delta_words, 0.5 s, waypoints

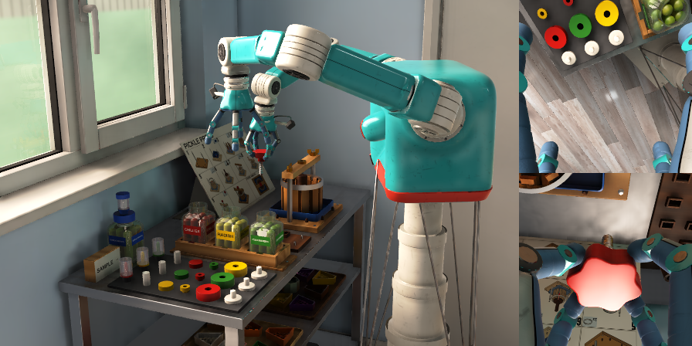R -2 503 2040, -8 99 8, -91 -4 -42, 44, tips 0 -29 122, 31 0 123, 0 28 122, -31 0 122. L -58 363 1611, 0 100 0, 5 0 100, 126, tips 0 73 123, 73 0 123, 0 -73 123, -73 0 123. Base. Camera 732, 0 27 96, 100 1 0

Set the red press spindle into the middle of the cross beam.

R right 112 up 48 away 40 cw 24 close 15t500523489i463499478m500468483r536499480 L right 0 tipaway 0 B500500500
